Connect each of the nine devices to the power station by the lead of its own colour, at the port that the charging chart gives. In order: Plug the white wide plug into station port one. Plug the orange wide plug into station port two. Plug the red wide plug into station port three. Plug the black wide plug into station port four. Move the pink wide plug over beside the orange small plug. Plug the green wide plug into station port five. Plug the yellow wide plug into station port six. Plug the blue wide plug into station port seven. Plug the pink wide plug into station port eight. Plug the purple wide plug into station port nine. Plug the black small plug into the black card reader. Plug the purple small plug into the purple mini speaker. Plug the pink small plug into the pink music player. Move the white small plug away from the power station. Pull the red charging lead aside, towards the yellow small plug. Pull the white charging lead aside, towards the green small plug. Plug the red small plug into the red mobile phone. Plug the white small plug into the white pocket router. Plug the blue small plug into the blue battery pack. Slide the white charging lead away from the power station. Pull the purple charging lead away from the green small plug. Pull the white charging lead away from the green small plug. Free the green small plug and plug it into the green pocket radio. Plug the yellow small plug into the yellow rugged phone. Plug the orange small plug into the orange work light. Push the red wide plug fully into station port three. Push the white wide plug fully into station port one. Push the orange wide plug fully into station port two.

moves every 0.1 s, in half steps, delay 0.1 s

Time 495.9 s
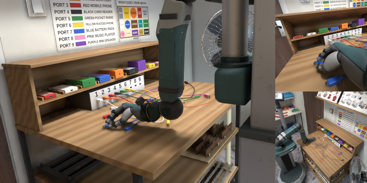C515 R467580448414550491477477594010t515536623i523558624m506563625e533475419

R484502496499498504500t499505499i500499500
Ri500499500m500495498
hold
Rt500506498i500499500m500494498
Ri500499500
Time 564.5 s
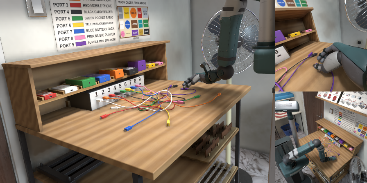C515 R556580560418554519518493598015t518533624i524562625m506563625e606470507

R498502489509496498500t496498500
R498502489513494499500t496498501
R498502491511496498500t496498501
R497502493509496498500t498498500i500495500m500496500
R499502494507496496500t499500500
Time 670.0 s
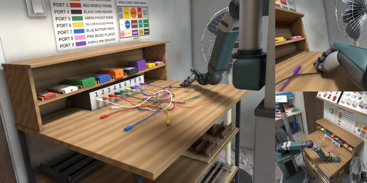C515 R558580579432553551544474586000t516535624i522544623m506553626e598488482

Rt501515495i500497499m499488495
Rt500507498i500499500m499495498
Rt500500499i500502501m499501500
Rt500498500i500503501m500503500
Rt500496500i500506502m500505500
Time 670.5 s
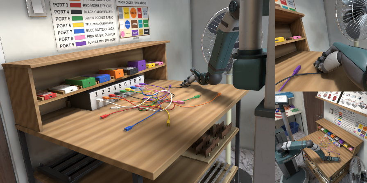C515 R558580579432553551544474586001t515533624i522544624m507554626e598488482

Rt500494500i501518503m500509499
Rt500494500i502519502
Rt500499500i501519500m500504499
Ri501510498
R500502498505498495500t498501501i501502500
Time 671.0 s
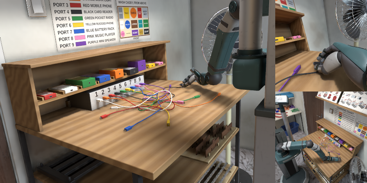C515 R558580579432553551544474586019t516529624i523565625m507562625e598488482

R499502498512496491500t498502501i501500501m500498500
R499504498510496492500t498505500i500498501m500495500
R498504500505498495500t498505500i500495500
Rt498505500i500494500m500495500
Rt498504500i500494500m500495500
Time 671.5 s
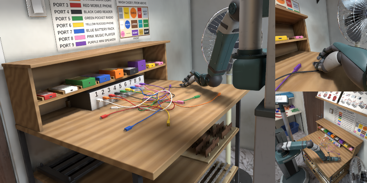C515 R558581578433553552540467585009t517535624i524561626m507558625e597490482

Rt498499500i500494500m499500500
Ri500494500
Ri500494500
R502502500t498502499i500499499m500498499
Rt499509497i499497498m500494498
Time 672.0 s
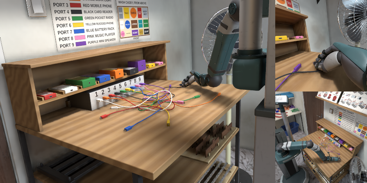C515 R558581578433553553540466585005t517535624i524553626m506558625e597490482

Rt500516495i498495497m500491497
Rt501517494i498493497m499490496
Rm499490495
Rm499489495
hold
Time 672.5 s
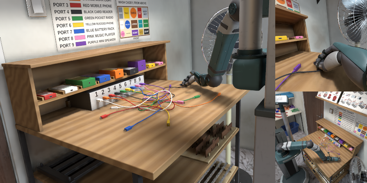C515 R558581578433553553540466585000t517540623i523552624m506557626e597490482

hold
R500474500
R500450500
R500454500
Rt499509497i499498499m500493496
hold
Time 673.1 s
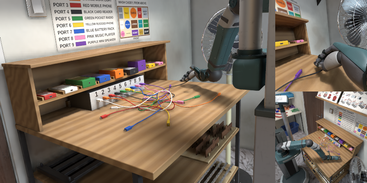C515 R558573578434553553540466585000t517539623i523551624m506556625e598483481

hold
Rm499493497
hold
R499498498
R489488485500498500500
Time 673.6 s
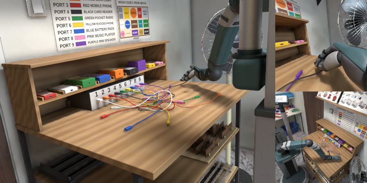C515 R558574578433553553540466585000t517539624i523552624m506556625e597483481

R475476467500494500500
R458462449500492500500
R447454436500488500500
R443452429500488500500t500512496i500497499m500492497
R439454426500486500500t500513495i500496499m500491496
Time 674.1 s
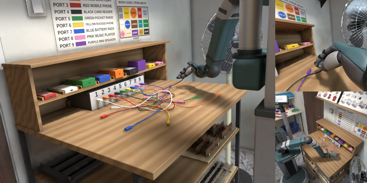C515 R549565567430553548535466588000t517539624i523552624m506556625e593471476

R433462427500486502500t500515494i499495498
R429470426500484502500m499490495
R427478425500484500500t500515494
R425478425500482500500
R425480425500482500500
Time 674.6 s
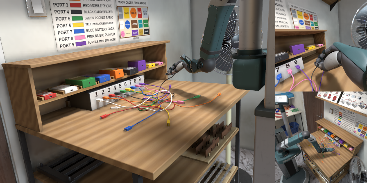C515 R532557548424553538523466591000t517539623i523551624m506556625e585461468

R429482428500484500500
R442484441500486500500t499509497i500498500m500492497
R459488457500490500500t499510496
R476492478
R490498491t499510497
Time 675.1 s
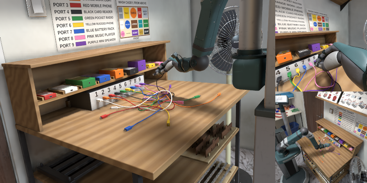C515 R519553534421553530513466593000t517539624i523551625m506556625e579457462

hold
hold
R500500498
hold
B505500500
